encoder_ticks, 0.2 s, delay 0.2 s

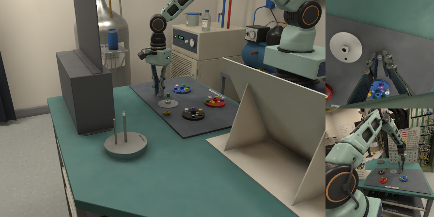R joints 14 54 -9 79 9 48 -51, 587 -197 37, 0 -1 -100, 44 -90 1, 13. Torso joints 447. Base. Camera 1083 847 470, -40 -82 -41, -90 44 0
2205,2661,1949,2947,2146,2593,1469,13,447,0,0,2048

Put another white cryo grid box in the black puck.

2200,2627,1956,2963,2133,2608,1447,8,447,0,0,2048
